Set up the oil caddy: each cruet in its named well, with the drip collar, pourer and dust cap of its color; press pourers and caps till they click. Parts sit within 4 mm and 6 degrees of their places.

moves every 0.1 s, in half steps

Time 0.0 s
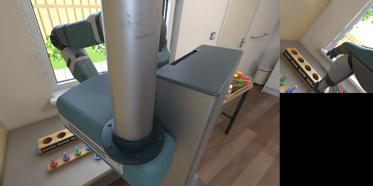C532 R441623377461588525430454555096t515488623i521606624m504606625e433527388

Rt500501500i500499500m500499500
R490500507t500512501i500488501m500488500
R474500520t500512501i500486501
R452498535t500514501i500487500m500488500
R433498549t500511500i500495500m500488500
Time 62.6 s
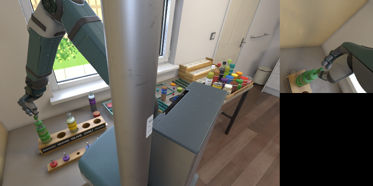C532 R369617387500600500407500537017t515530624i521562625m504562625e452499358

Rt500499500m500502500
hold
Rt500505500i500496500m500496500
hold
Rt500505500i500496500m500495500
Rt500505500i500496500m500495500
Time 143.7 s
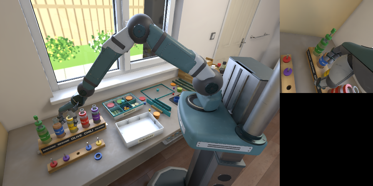C532 R412635387496599488402499522056t515511624i521583625m504582625e501517387

R593558454513474496500
R589562454513474496500
R587568455512476496500
R582576459508482498500
R570580465504486498500
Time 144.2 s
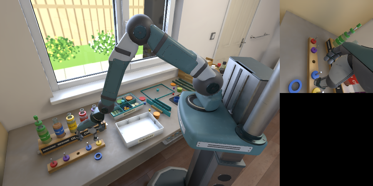C532 R436652377499600499400499500056t515511624i521583625m504582625e500519381

R550576475
R532566484499496498500
R516548492
R504530496
R501514497
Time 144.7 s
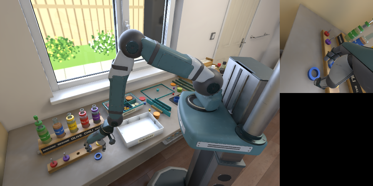C532 R444668373500600500400500496056t515511624i521583625m504582625e494529379

hold
hold
R500514500t500505500i500495500m500496501
R500532500t500507500i500496500m500498500
R501544502t500504500i500496500m500496500
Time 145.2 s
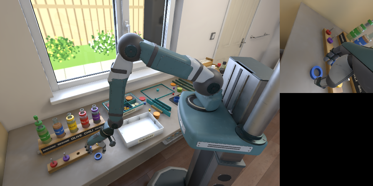C532 R445672373500600500400500496050t515515624i521579625m504580625e492533379

R501548502t500508499i500495499
R501540502t500499500i500499500m500500501
R500524500t500499500m500499500
R500510500
Rm500499500
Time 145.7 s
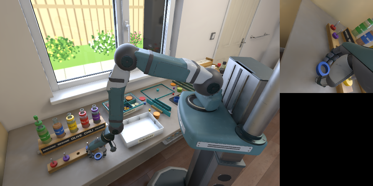C532 R445680373500600500400500496046t515517624i521577625m504578625e489541379

Rt500499500
hold
Rt500506500i500494500m500494500
Rt500512500i500488500m500488500
Rt500505500i500495500m500495500
Rt500504499i500498499m500499499
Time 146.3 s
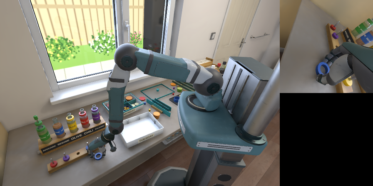C532 R445680373500600500400500496035t515521625i521571626m504571626e489541379

Rt501510498i499496499m500499499
Rt501516496i499491498m500496498
R500498500t501514497
R500488500t501514497i500489498m500494499
R500474500
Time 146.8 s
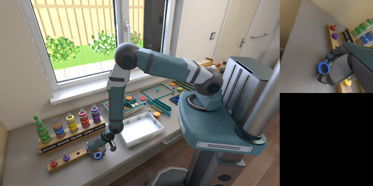C532 R445678373500600500400500496032t515523624i521571625m504571625e490540379

R500454500t501514497
R498434501
R489410505500500500500
R478396511500502500500
R462396519500504500500
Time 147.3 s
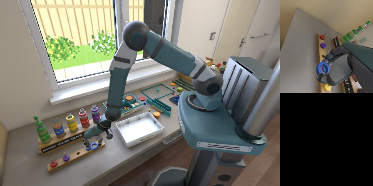C532 R441656374500600500400500497032t515523624i521571625m504571625e497523380

R444406526500504500500
R426422535500506500500
R412434539500508500500
R405442543500508500500
R404448545500506500500
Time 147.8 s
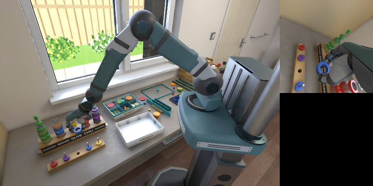C532 R419637383500600500400500504032t515523624i521571625m504571625e503515384

R406450544500506500500
R404450545500506500500
R404452545501506502500
R410456543501506502500
R422464536
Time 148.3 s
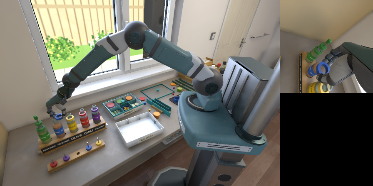C532 R393624394501600500400501509032t515523624i521571625m504571625e497523388

R437474531501504502500
R457486521
R473496513
R487500506
hold
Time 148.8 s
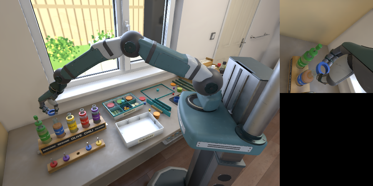C532 R385622398500600500401500510032t515523624i521571625m504571625e493532390

hold
R500510500
R499520498
R499530498
R499532498
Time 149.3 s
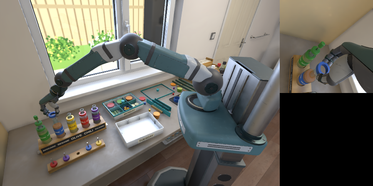C532 R384627398500600500401500510032t515523624i521571625m504571625e492534390

R500528500
R502522499
R500522500
R500526500
R500534500
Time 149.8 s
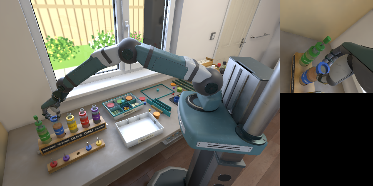C532 R385634397500600500401500510032t515523624i521571625m504571625e491538390

R500540500
R500534500
R500524500
R501512502
hold
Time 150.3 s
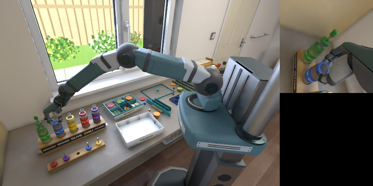C532 R385641398500600500401500510032t515523624i521571625m504571625e489543391

R500500500
hold
Rt500511498i499492498m501496499
R500498500t500504500i500497500m500499500
Rt500499500i500501500m500501500
R500496500t500497500i500503500m500503500
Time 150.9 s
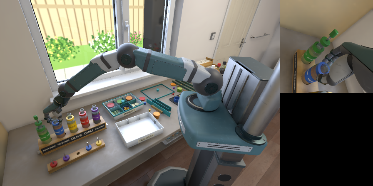C532 R384640398500600500401500510035t515521624i521572626m504572626e489543391

R500494500t500496500i500505500m500505500
R500478500t500494500i500507500m500506500
R502460499t500496500i500504500
R507438496
R515428490
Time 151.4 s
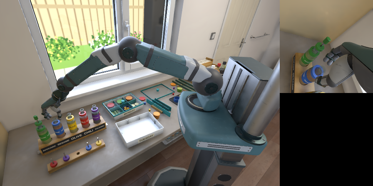C532 R385630397499600500401499510047t515516624i521578626m504578626e491537390

R542456468500496500500
R564498439500492500500
R549530415499486498500
R520548401501484497500
R493560396499484498500
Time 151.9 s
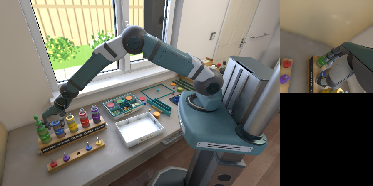C532 R396634378500600500400500500047t515516624i521578626m504578626e495526383

R481562398500484500500
R481570407500486500500
R483580421500488500500
R488580448500492500500
R493568472
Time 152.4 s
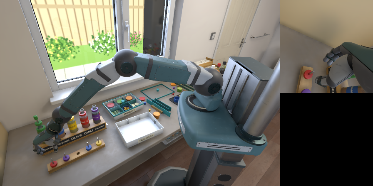C532 R392654358501600500401501489047t515516624i521578626m504578626e489544373

R498548487499498503500
R502530495
R501514497
hold
hold
hold
